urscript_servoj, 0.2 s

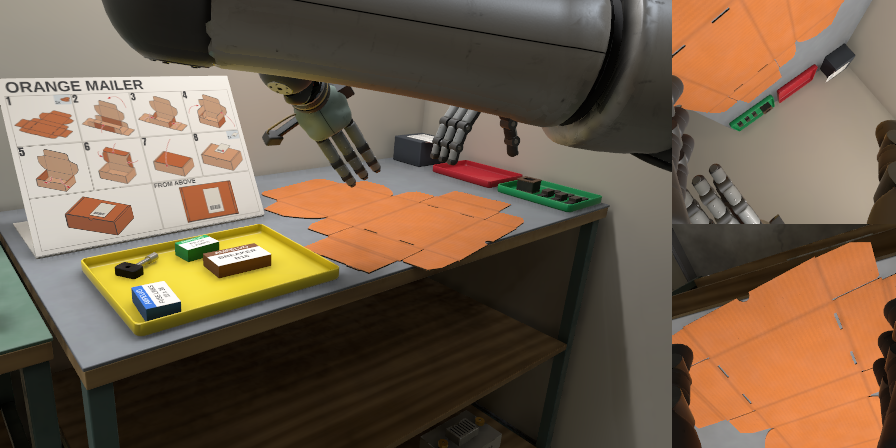R joints 126 5 -119 83 -69 39 76, 559 -13 185, 0 0 -100, 0 100 0, 126, tips 0 -75 145, 23 74 147, 0 74 147, -23 74 147. L joints 109 68 -111 108 -26 12 -50, 646 206 201, 54 -65 -53, 76 11 64, 126, tips 0 76 145, 23 -74 147, 0 -74 147, -23 -74 147. Torso joints 681. Base. Camera -157 633 367, 83 -44 -33, -45 -89 5
servoj([2.2029, 0.0791, -2.0838, 1.4496, -1.2013, 0.6764, 1.3330]) # right
rq_move(0) # right
set_thumb([0.000, -0.075, 0.145]) # right
set_index([0.023, 0.074, 0.147]) # right
set_middle([0.000, 0.074, 0.147]) # right
set_ring([-0.023, 0.074, 0.147]) # right
servoj([1.9106, 1.1836, -1.9407, 1.8886, -0.4571, 0.2134, -0.8738]) # left
rq_move(0) # left
set_thumb([0.000, 0.076, 0.145]) # left
set_index([0.023, -0.074, 0.147]) # left
set_middle([0.000, -0.074, 0.147]) # left
set_ring([-0.023, -0.074, 0.147]) # left
set_torso([0.681])
set_base([0.000, 0.000, 0.0000])

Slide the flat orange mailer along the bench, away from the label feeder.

servoj([2.1995, 0.0795, -2.0839, 1.4512, -1.1992, 0.6725, 1.3352]) # right
servoj([1.9549, 1.1538, -1.9911, 1.8757, -0.4414, 0.2069, -0.8490]) # left
set_torso([0.683])
set_base([0.000, 0.000, 0.0003])
